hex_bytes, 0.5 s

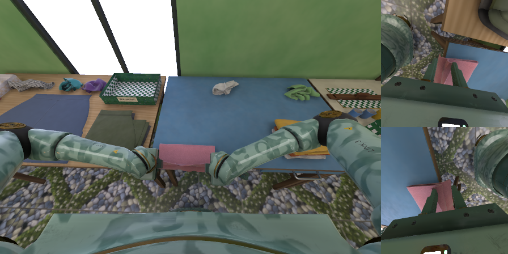R 100 561 175, 1 96 28, -4 28 -96, 34. L -151 560 194, 0 96 29, 3 -29 96, 34. Base. Head 0 54. Camera 1370, 0 81 58, 100 0 0

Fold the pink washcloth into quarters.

80B98474D6EE80B7FA9D37FC6877568FF7EF7FE9EC800800800800800
